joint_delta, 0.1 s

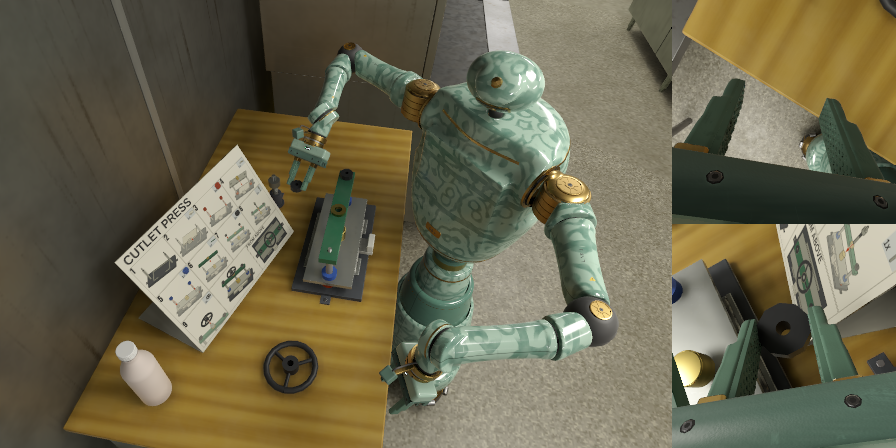R joints 97 91 -103 134 -129 45 16, 428 -309 1138, 66 33 -67, 45 -89 1, 37. L joints 92 52 -89 82 -117 83 -18, 585 319 1119, 32 -14 -94, -42 -91 -1, 58. Torso joints 440. Base. Camera 898 514 2051, -39 -52 -76, -82 57 3

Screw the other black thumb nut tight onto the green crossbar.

R492418519488551487457464 L500500500500501500500500 B500500500
